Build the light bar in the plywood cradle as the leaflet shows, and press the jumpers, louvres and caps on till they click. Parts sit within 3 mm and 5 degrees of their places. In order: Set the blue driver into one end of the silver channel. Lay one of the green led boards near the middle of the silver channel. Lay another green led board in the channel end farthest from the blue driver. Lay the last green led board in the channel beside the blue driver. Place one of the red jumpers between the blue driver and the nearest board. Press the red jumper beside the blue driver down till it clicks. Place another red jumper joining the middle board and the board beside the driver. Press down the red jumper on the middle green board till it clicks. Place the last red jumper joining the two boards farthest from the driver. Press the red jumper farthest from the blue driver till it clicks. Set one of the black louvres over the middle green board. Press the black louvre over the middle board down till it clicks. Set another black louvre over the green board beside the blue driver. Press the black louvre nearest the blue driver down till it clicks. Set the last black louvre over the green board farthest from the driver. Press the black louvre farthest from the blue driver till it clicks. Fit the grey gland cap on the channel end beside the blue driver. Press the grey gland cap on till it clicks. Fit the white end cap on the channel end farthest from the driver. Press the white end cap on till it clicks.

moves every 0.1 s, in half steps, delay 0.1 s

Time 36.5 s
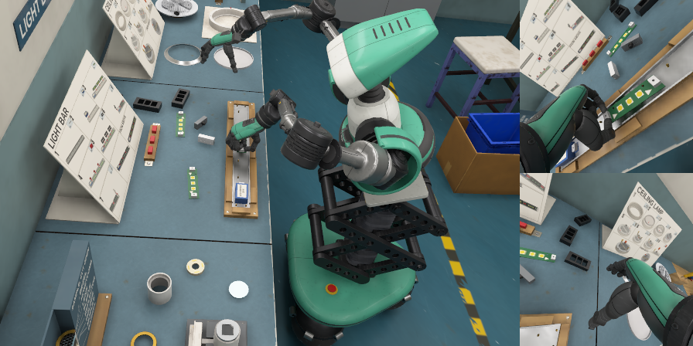C544 R492731619500600500407500537096t515488623i521606624m504606625r487607622l472604602e576701668 L515759543501599486600499497004t518468607i518441608m506455563r490457556l478458551e547682469

L500502500
Le502496504
hold
hold
hold
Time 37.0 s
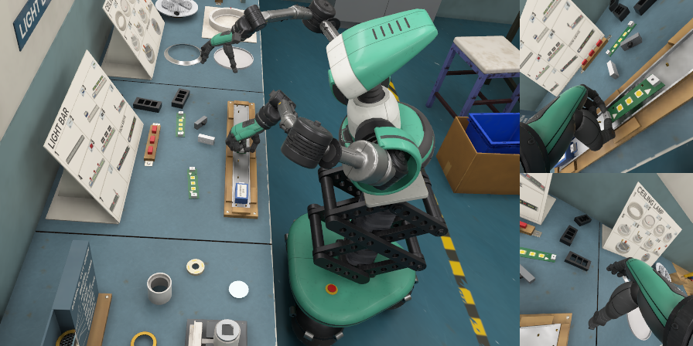C544 R492731619500600500407500537096t515488623i521606624m504606625r487607622l472604602e576701668 L515760543501599486600499497004t518468607i518441608m506455563r490457556l478458551e548681469

hold
L502500500498498500500
L502500500498494500500
L502498502496494502500
L502498502496494502500
L502500500496494502500
